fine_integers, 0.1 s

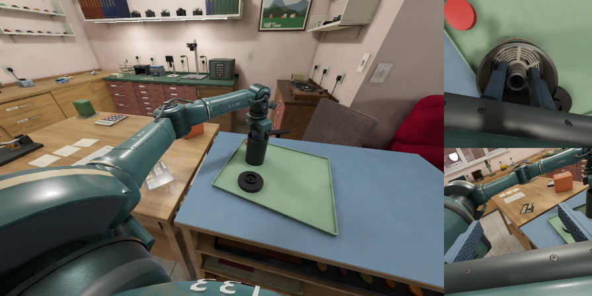R 281 -110 1192, 5 100 -7, 100 -5 -8, 110. L 630 236 971, 16 -6 -99, -51 -86 -3, 31. Base. Camera 100 50 1321, 66 47 -58, 58 -82 0
28120,-10957,119198,-13346,-11710,-11493,11000,63005,23568,97056,30030,-8264,2679,3126,0,0,0

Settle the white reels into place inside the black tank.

28237,-10907,119184,-13358,-11704,-11477,11000,62992,23672,98007,30067,-8275,2597,3118,5,-8,0
